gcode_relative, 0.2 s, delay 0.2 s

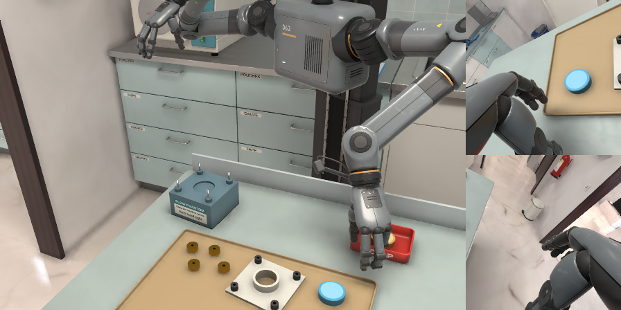R 478 -224 1187, 1 0 -100, 100 0 1, 96, tips 17 -13 122, 29 106 123, 6 107 125, -18 107 121. L 488 533 922, -1 -1 -100, -51 -86 2, 65, tips 17 -6 124, 27 -88 125, 6 -88 125, -13 -40 65. Base. Camera 1141 962 1570, -53 -70 -49, -78 62 -3

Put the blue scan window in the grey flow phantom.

T2 G91 G1 X30.3 Y6.1 Z-4.5 A0.4 B-0.2 C-12.4 S69.5
T2 M100 (middle) 0.0 -1.1 0.0
